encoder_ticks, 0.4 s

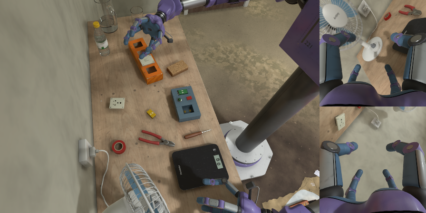R joints 1 59 94 -56 38 107, 693 -431 252, 82 57 -10, 20 -12 97, 115, tips 0 -70 179, 64 0 178, 0 64 178, -64 0 178. L joints 6 29 97 94 -50 51, 709 278 131, 77 -57 -27, -60 -80 -1, 136, tips 0 79 179, 77 0 179, 0 -77 179, -77 0 179. Camera 884 283 947, -20 -46 -86, -92 39 0
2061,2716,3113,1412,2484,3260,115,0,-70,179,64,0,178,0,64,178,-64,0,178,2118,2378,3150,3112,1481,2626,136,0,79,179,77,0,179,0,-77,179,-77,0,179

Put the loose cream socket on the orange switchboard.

2075,2484,3135,1570,2197,3175,121,0,-71,179,70,0,178,0,70,178,-70,0,178,2118,2379,3150,3113,1480,2625,137,0,78,179,79,0,179,0,-79,179,-79,0,179
